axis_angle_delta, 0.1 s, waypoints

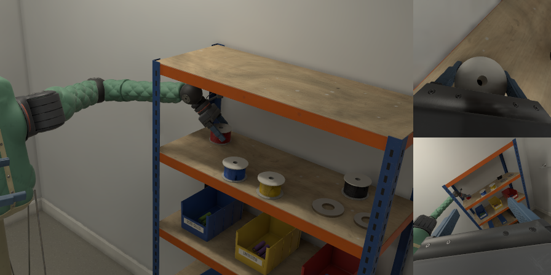R 518 -111 266, 22 97 -7, 93 -23 -27, 110. L 398 847 34, 65 29 -71, 41 -91 0, 89. Camera 1493 -589 867, -58 70 -43, 75 65 5

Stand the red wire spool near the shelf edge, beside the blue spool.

right position: -0.1 -0.1 0.0; rotation: 0.71 -0.69 0.10 0.1
left position: 0.0 0.0 1.0; rotation: -0.26 0.26 -0.93 0.6; gripper: 7.9
